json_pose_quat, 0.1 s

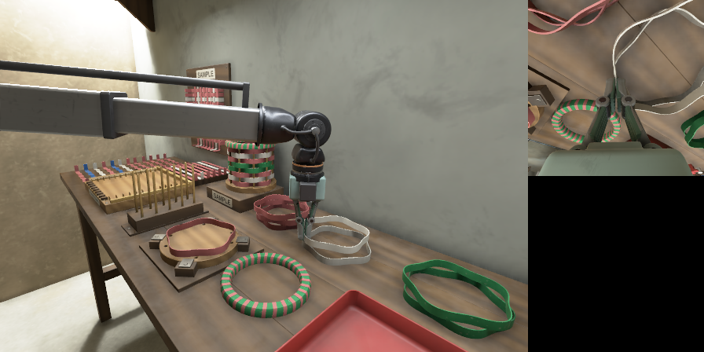R 797 -551 40, 0 0 -100, 68 -74 0, 1. Base. Camera 364 -893 327, 65 71 -28, 74 -67 0
{"arm": {"position": [0.797, -0.551, 0.040], "rotation": [0.000, -0.932, -0.363, 0.000], "gripper": 0.001}, "base": [0.000, 0.000, 0.000]}

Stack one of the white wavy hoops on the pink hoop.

{"arm": {"position": [0.757, -0.517, 0.064], "rotation": [-0.001, -0.936, -0.353, -0.001], "gripper": 0.000}}
